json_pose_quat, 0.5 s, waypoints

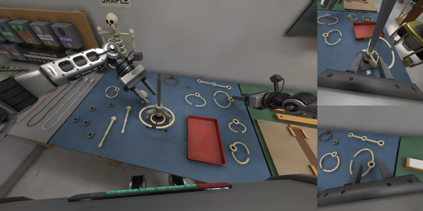R 456 -447 64, 75 16 -64, 21 -98 0, 45. L 408 12 148, -47 -61 -64, -79 61 0, 46. Base. Head -4 53. Camera 114 -5 472, 60 -4 -80, -6 -100 0
{"right": {"position": [0.456, -0.447, 0.064], "rotation": [0.045, -0.901, -0.098, -0.420], "gripper": 0.045}, "left": {"position": [0.408, 0.012, 0.148], "rotation": [0.379, 0.402, -0.812, 0.188], "gripper": 0.046}, "base": [0.000, 0.000, 0.000], "head": [-0.065, 0.921]}

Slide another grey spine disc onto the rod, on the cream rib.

{"left": {"position": [0.473, 0.195, 0.090], "rotation": [0.336, 0.548, -0.723, 0.255]}, "head": [-0.065, 0.920]}
